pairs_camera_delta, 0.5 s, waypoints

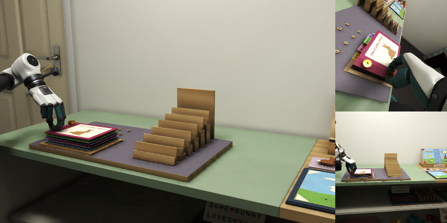R -379 48 1242, 2 97 23, 81 12 -58, 16, tips 15 31 124, 24 60 125, 7 63 125, -10 43 56, -22 42 51. Base. Camera 400, -1 -97 -23

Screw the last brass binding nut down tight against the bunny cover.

position x=-1 y=+0 z=+0 rotation rx=-0.5 ry=-25.2 rz=-5.7 grip=+2 thumb thumb_x=+0 thumb_y=-2 thumb_z=+0 index index_x=+0 index_y=+2 index_z=+0 middle middle_x=+0 middle_y=+2 middle_z=+0 ring ring_x=+0 ring_y=-1 ring_z=+0 little little_x=+0 little_y=+0 little_z=+0 | base forward=+0 left=-1 turn_left=+0.0
